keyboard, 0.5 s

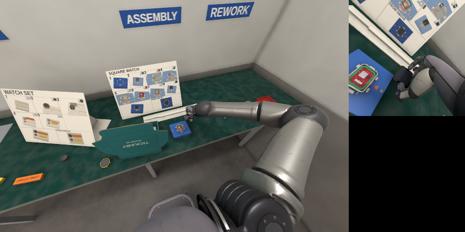R 84 557 442, -12 99 -2, -24 -1 97, 26, tips 13 13 91, 13 66 91, 6 38 54, -8 36 48. Base. Head -19 51. Camera 615, 0 78 63, 100 0 0

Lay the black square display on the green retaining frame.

> a37 f17 s41 q2 j1 x15
